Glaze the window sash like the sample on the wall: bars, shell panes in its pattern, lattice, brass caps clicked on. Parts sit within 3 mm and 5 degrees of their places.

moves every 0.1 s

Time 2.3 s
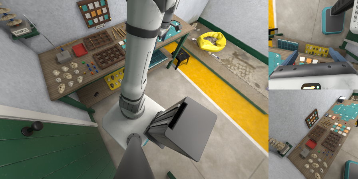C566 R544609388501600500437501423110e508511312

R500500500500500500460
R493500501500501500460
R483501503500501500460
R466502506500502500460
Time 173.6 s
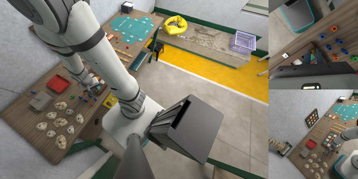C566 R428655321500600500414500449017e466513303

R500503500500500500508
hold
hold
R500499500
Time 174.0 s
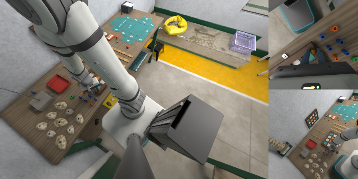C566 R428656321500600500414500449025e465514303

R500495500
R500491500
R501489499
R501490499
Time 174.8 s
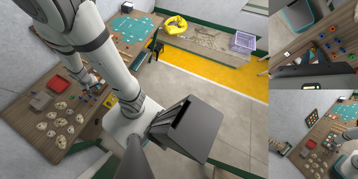C566 R428651321500600500414500449025e470512301

hold
hold
hold
hold
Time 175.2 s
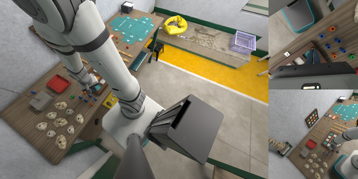C566 R428651321500600500414500449000e470512301

hold
hold
R500501500
R500503500
R500506500
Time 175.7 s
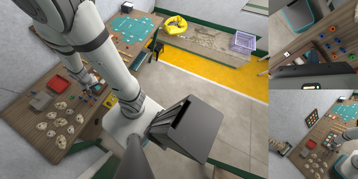C566 R428652321500600500414500449000e469512301

R500508500
R500508500
R500512500
R500513500
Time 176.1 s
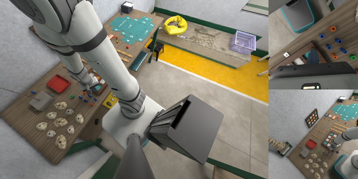C566 R428653321499600500414500449000e468513302

R500514500
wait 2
R500510500
R500505500
R500501500
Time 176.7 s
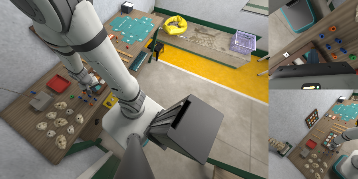C566 R428653321500600500414500449000e468512302

R500497500500500500525
hold
hold
R500499500
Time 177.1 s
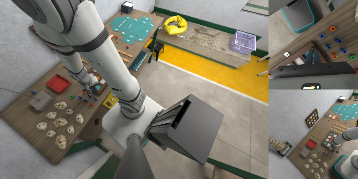C566 R428652321500600500414500449009e469512301

hold
hold
hold
R500504500
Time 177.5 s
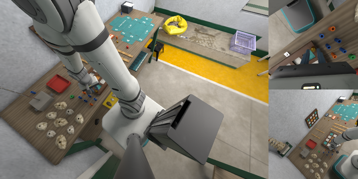C566 R428652321500600500414500449025e470512301

R500507500
R500510500
R500509500
R501506500
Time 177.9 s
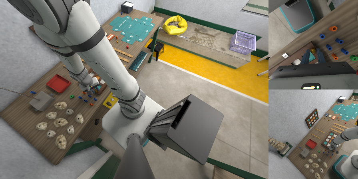C566 R428655321500600500414500449025e466513303

hold
hold
R500500500500500500475
hold
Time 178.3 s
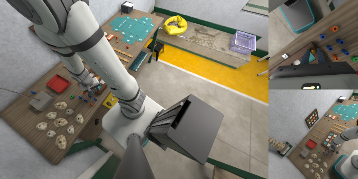C566 R428656321500600500414500449023e466514303

hold
R500500500
hold
hold
R500499500
hold
R500498500
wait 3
R500500500
hold
hold
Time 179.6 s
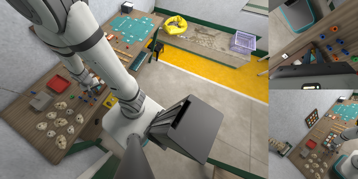C566 R428656321500600500414500449017e466514303

hold
R500500500500500500511
hold
hold
hold
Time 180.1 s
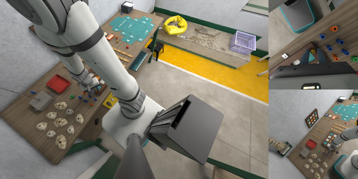C566 R428656321500600500414500449028e466514303

R500497502
R499492506
R498487516
R496485534501500501500
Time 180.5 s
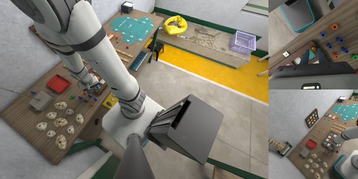C566 R428653324500600500414500449028e468513303

R494485551502500501500
R493486561502500501500
R493488565502500501500
R493491567502500501500
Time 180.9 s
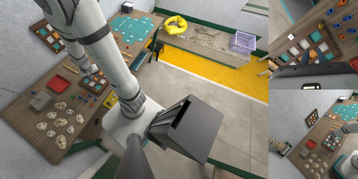C566 R425647346498600502414499449028e470514310

R493494567503500501500
R492497567503500501500
R492498567503500501500
R492500568502500501500
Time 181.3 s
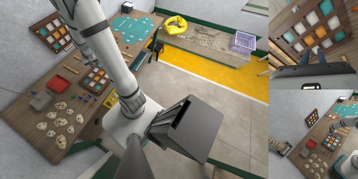C566 R423645373497600505414500449028e467519323

R492500568503500501500
R492500567503500501500
R493500567503500501500
R493501567503500502500
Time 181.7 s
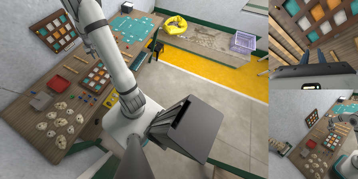C566 R420645399495600508414500449028e463527337

R492501567
R492501567503500502500
R492502567
R493504567503500501500
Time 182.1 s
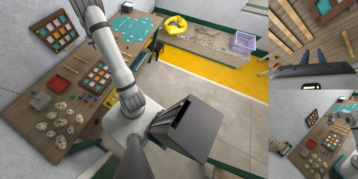C566 R417646426493599511414500449028e461539351

R492506566503500501500
R492507566503500502500
R492508564503500502500
R494508557
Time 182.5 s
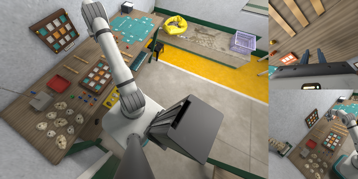C566 R415648452492599514414500449028e458559366

R494508545502500501500
R496505528
R498503514
R499500505
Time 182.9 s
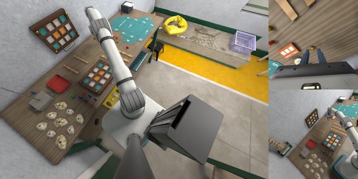C566 R413650465491598515414500449028e457575374

hold
hold
hold
hold
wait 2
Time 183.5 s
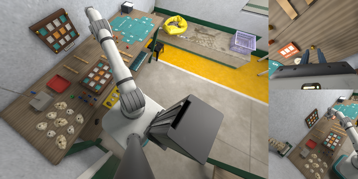C566 R413650466491598515414500449028e457576374

R499507502
R498515505
R497524508
R497527508
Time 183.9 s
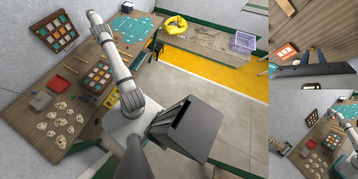C566 R412657468491598515414500449028e456582376

R498522506
R499514503
hold
R500501500
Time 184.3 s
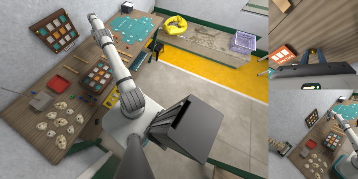C566 R412662469491598515414500449028e456589377

hold
R500500500500500500472
hold
hold
hold
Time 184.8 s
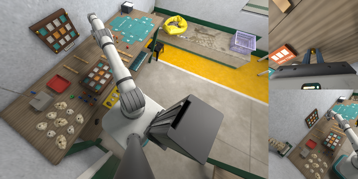C566 R412662469491598515414500449018e456589377

hold
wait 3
R501491499
R502482497
R503469492
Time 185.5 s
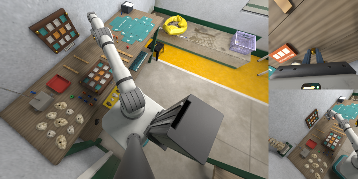C566 R412659469491598515414500449017e456586377

R504464485
R506467472
R508477459
R510485445
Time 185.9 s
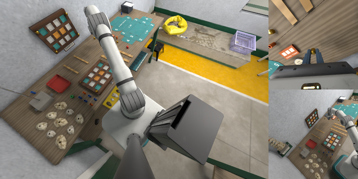C566 R414647459491598516414500449017e458564369

R511488436
R512493430
R512497428
R513502429
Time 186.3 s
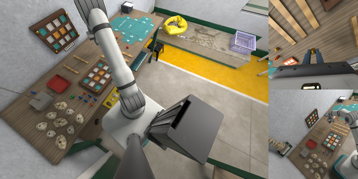C566 R418644433490598516414500449017e462540353

R512506430
R512509432
R511511436
R509510452
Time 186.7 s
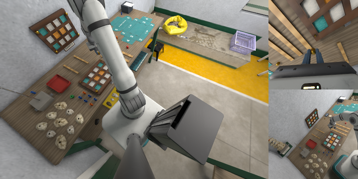C566 R423647406490598516414500449017e465527338

R505509470
R502507487
hold
hold
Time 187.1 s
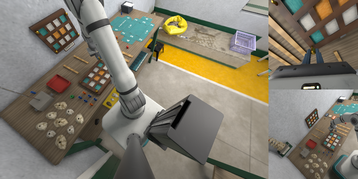C566 R424650398491598515414500449017e466525335

hold
hold
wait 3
R501500501
R502502501
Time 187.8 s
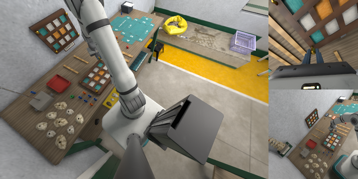C566 R424650398491598515414500449017e466525336

R503504501
R502507500
R501508500
R500507500
